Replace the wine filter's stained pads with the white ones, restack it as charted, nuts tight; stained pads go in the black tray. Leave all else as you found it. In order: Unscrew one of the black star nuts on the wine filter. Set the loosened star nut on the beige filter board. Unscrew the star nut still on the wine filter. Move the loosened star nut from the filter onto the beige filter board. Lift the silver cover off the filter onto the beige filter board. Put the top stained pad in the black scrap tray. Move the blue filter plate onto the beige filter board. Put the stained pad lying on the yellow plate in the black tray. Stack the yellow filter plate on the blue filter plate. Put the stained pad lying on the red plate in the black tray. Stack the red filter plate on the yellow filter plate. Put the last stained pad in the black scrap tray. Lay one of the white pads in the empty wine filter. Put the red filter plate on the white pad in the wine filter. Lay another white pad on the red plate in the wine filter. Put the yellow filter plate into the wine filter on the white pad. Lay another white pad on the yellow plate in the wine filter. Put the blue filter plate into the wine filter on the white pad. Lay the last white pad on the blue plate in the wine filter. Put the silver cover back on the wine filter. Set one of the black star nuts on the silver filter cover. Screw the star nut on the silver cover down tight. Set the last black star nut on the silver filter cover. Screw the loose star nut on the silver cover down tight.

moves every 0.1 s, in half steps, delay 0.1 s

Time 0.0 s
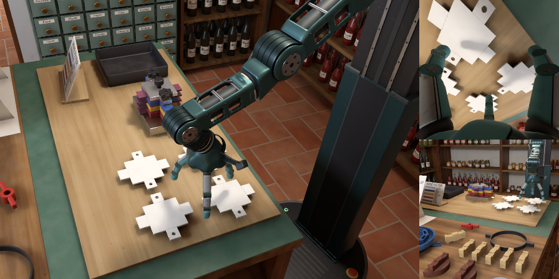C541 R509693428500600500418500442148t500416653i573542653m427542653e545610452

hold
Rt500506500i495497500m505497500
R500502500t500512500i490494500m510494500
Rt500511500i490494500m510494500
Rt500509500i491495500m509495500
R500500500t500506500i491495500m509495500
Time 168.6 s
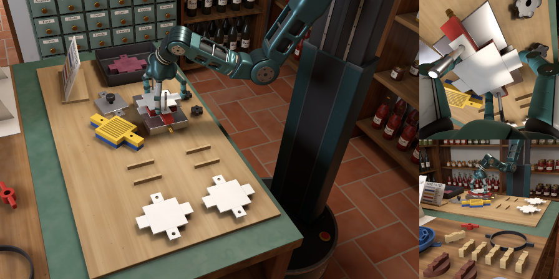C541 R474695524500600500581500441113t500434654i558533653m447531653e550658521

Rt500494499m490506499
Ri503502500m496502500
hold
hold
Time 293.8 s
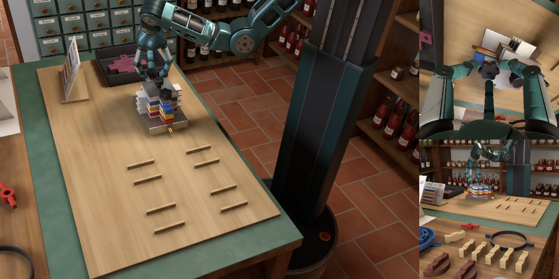C541 R465675538500600500527500404046t500469652i526515653m473516652e533635523

R500484500500436500500t500502500i497499500m501499501
R499494501500432500500t500501500i498499499m501500500
R501500501500430500500t500504499i495497498m505497499
R501502501499430501500t500501500i499500500m501499500
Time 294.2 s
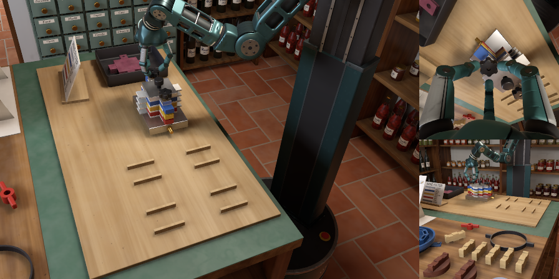C541 R465673537501600500567500426040t500471652i523513652m475515652e538638524

R500514500499438501500t500503499i496497499m505497499
R500524500501452501500t500500501i501501502m500500501
R500520500500474500500t500503501m503498501
Rt500499500i500500501m500500501
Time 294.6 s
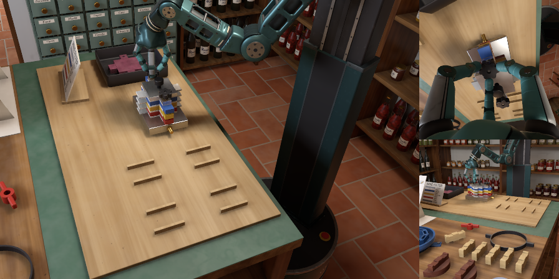C541 R466676538500600501591501460035t500474652i522513652m478513652e543641527

R500504500500498500500t500503498i494496497m505497498
R501502499500506500500t500504497i490495495m507496496
R501500499500542500500i492496497
R500500500500572500500t500505499i492495497m507496497
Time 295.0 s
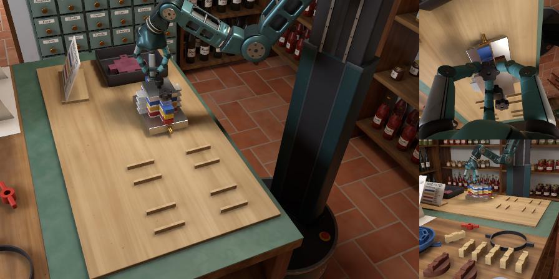C541 R466677537500600500590500456033t500474651i521512652m480512652e544642527

R499500499500554500500t500507498
R499498499500522500500t500507498i490494496m508495496
hold
hold
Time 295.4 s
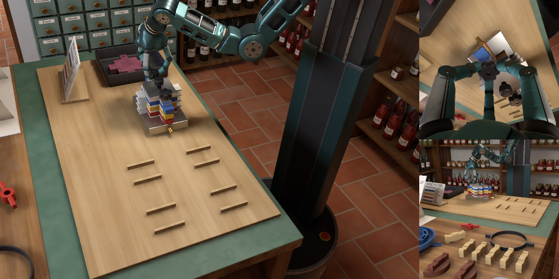C541 R465677537500600500572500431032t500475651i521512652m480512651e541640525

hold
hold
R499500499
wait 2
R497500497500542500500
R497500497500576500500
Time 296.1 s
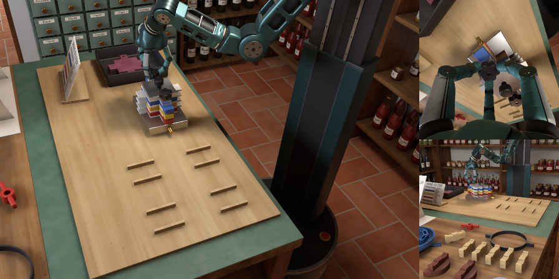C541 R465677537500600500572500431032t500475651i521512652m480512651e541640525

R499500499501558501500
R499500499500524500500
R499498499500506500500
hold
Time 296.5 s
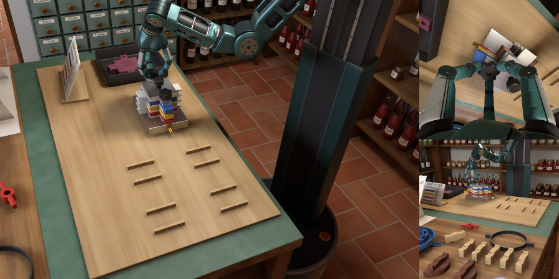C541 R465677537500600500543500410032t500475651i521512652m480511651e536637523

R499500499500508500500
R499500499500542500500
R499500499500570500500
R499500499500556500500
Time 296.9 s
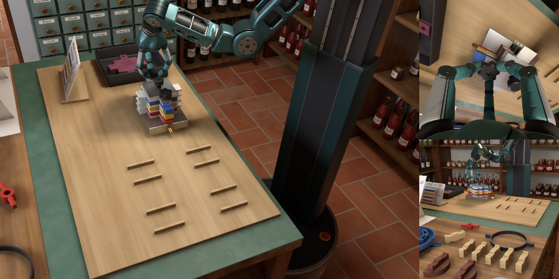C541 R465677537500600500531500405032t500475651i521512652m480512651e534636523

hold
Rt500508497i489492495m508494497
hold
Ri488492494m507495497
Ri488492495m507495497
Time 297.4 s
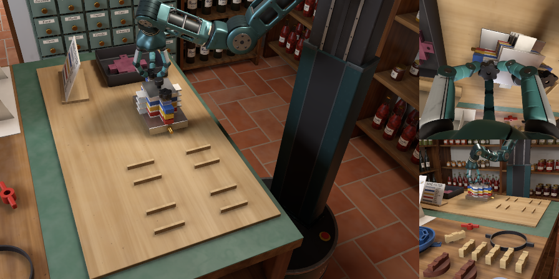C541 R465677537500600500509500400034t500474652i523513652m480512652e531634522

Ri488492495m507495497
R501502499i488492495m507495497
Ri488491495m507495497
Ri488491495m507495497
Ri488491494m507495497
Ri489491494m507495497
Ri489491494m507495497
R500502500500498500500t500504499i494496498m504497499
R500502500500488500500t500501500i500500501m501500500
R501500499500486500500t500499500i501500500m499501500
R500500500499492499500t500499500
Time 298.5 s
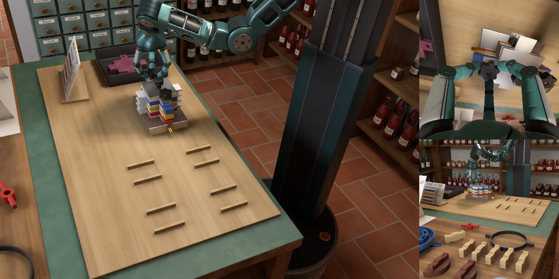C541 R465677537500600500514500401035t500473652i523513653m479512652e532634523

hold
R500500500500500500500
hold
hold
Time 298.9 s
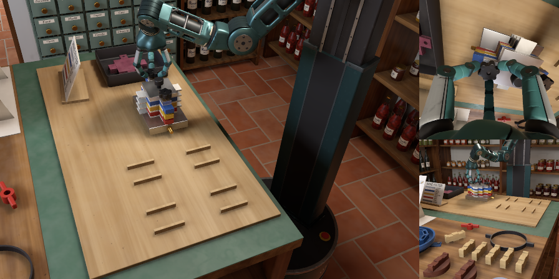C541 R465677537501600500518500402037t500472652i524514652m478513652e532634523

hold
hold
R500478500
R501456504t500498499i502501500m498501500
R504446518t500491499i508505500m491505500
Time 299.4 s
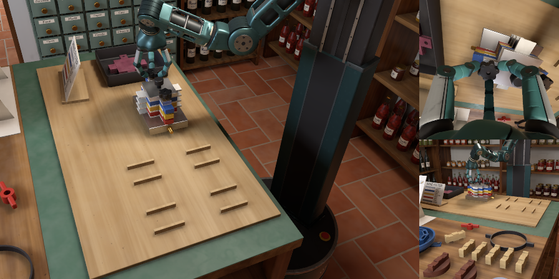C541 R465675537500600500518500402037t500472652i524514652m478513652e532634523

R508446537t500485500i512507500m486508500
R510448560t500482501i515509500m483510501
R514454575t500482501i516509500m483510501
R516462582t500482500i516509500m483510500
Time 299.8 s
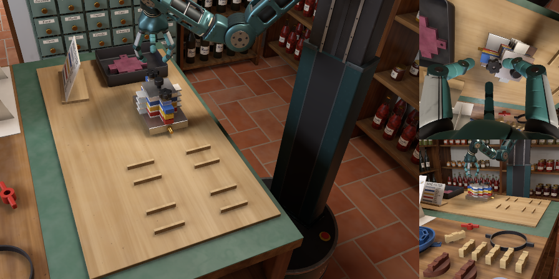C541 R467663545500600500518500402064t500458652i535520652m466520652e530633526

R514466578t500482500i517510500m483510500
R512474561t500482500i517510500m484509500
R508484543t500484500i516509500m484509500
R504492521t500483500i516509500m484509500
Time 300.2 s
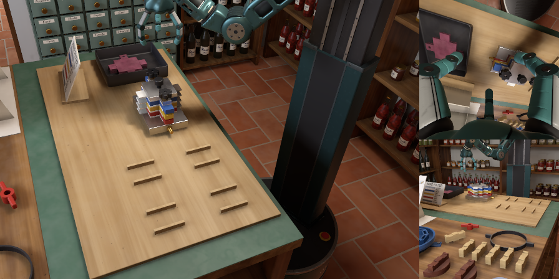C541 R470656561500600500517500402111t500435653i555532653m445532653e529631534

R501496507t500489501i513508500m486508500
Rt500493500
Rt500495499
Rt500497500
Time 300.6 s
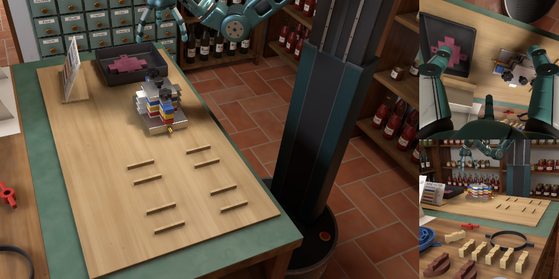C541 R470655564500600500518500402148t500418653i573542653m427542653e529631536

Rt500499500
hold
hold
hold
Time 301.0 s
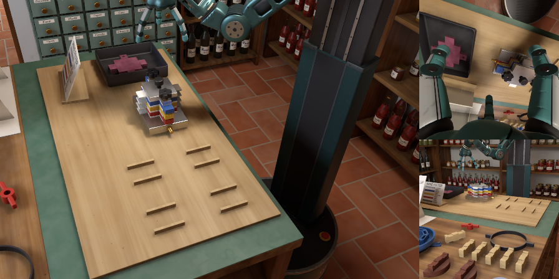C541 R470655564500600500517500402148t500416653i573542653m427542653e529631536

hold
hold
hold
hold
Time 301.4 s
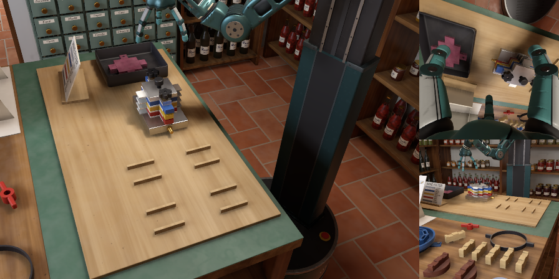C541 R470655564500600500517500402148t500416653i573542653m427542653e529631536

hold
hold
hold
hold
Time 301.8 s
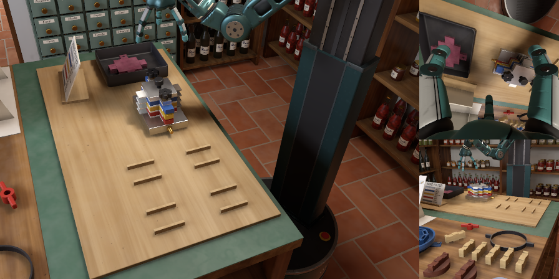C541 R470655564500600500517500402148t500416653i573542653m427542653e529631536

done
